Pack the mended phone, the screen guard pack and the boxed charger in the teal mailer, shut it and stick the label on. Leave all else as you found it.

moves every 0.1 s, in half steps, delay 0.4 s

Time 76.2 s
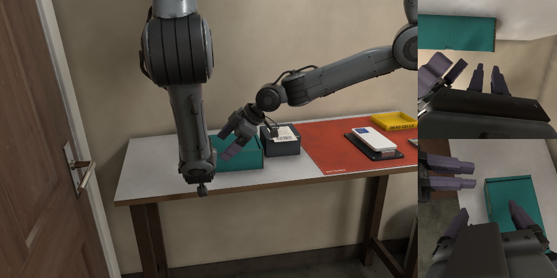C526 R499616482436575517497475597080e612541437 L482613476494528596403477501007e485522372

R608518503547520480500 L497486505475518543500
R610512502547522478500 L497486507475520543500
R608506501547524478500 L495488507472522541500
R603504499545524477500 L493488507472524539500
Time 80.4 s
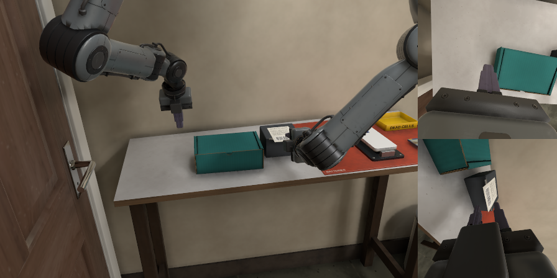C526 R553620490493534594497406534030e603538420 L467606500498594534600500505000e437525403

R499504529
R499502516
R499500504
hold
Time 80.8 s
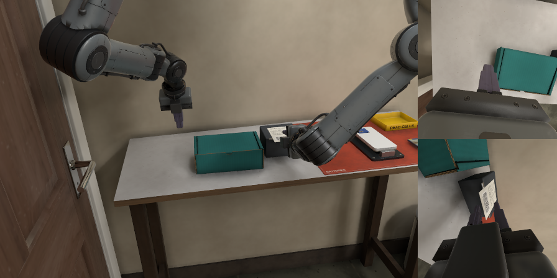C526 R552621498493534594497406534030e602539425 L467606500498594534600500505000e437525403

R500500500500500500470
hold
hold
hold
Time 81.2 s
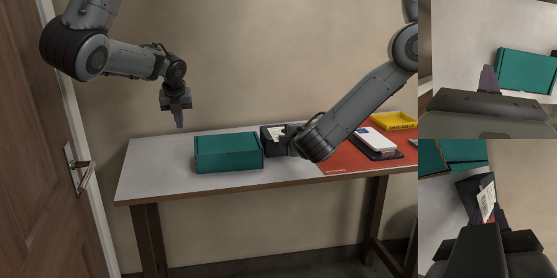C526 R552621500493534594497406534030e601539426 L467606500498594534600500505000e437525403

hold
hold
hold
hold
